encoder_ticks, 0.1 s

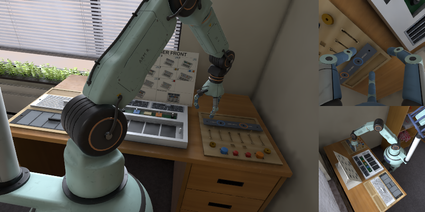R joints 41 30 94 11 47 -62, 389 -345 94, 3 0 -100, 97 26 3, 82, tips 0 -49 147, 42 24 146, -42 25 146. Torso joints 193. Base. Camera -364 -177 562, 84 7 -54, 13 -99 7
2511,2390,3118,2169,2583,1342,82,0,-49,147,42,24,146,-42,25,146,193,0,0,2048

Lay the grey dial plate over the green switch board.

2540,2436,3036,2160,2620,1369,83,0,-50,147,42,25,146,-43,25,146,193,0,0,2048
